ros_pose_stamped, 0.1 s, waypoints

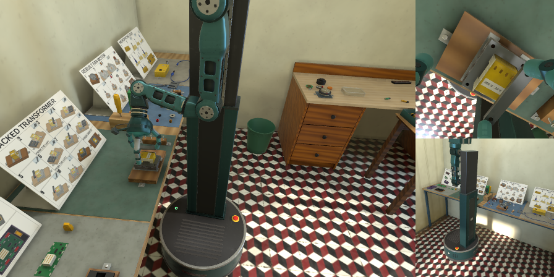R 142 -245 923, 1 0 -100, -99 -14 -1, 105, tips 0 -70 153, 49 28 153, -49 28 152. Base. Camera 843 117 1573, -78 -11 -61, -17 98 4
pose: {position: {x: 0.1423, y: -0.2446, z: 0.9228}, orientation: {x: -0.755, y: 0.656, z: -0.005, w: 0.002}}
gripper: {position: 0.1050}
thumb: {thumb_x: 0.0000, thumb_y: -0.0697, thumb_z: 0.1525}
index: {index_x: 0.0487, index_y: 0.0281, index_z: 0.1527}
middle: {middle_x: -0.0490, middle_y: 0.0283, middle_z: 0.1524}
base: {forward: 0.0000, left: 0.0000, turn_left: 0.000}

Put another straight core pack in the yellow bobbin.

pose: {position: {x: 0.1051, y: -0.2456, z: 0.8809}, orientation: {x: -0.752, y: 0.659, z: 0.000, w: -0.002}}
gripper: {position: 0.0902}
thumb: {thumb_x: 0.0000, thumb_y: -0.0700, thumb_z: 0.1523}
index: {index_x: 0.0318, index_y: 0.0181, index_z: 0.1507}
middle: {middle_x: -0.0322, middle_y: 0.0184, middle_z: 0.1504}
base: {forward: -0.0010, left: 0.0000, turn_left: -0.001}
